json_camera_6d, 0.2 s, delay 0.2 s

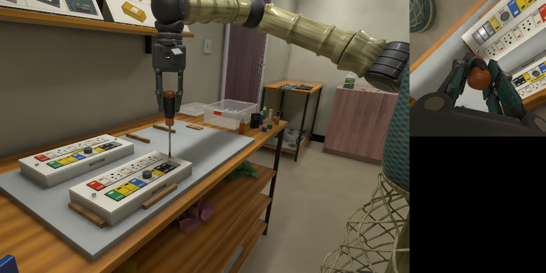R -94 -89 654, -5 94 34, -100 -3 -6, 28. Base. Camera 1138, 5 -94 -34
{"arm": {"position": [-0.094, -0.089, 0.654], "rotation": [0.049, 0.344, -0.938, -0.998, -0.028, -0.062], "gripper": 0.028}, "base": [0.000, 0.000, 0.000]}

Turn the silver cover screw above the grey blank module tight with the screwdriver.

{"arm": {"position": [-0.094, -0.084, 0.655], "rotation": [-0.496, 0.271, -0.825, -0.867, -0.208, 0.453], "gripper": 0.020}, "base": [0.000, 0.000, 0.000]}
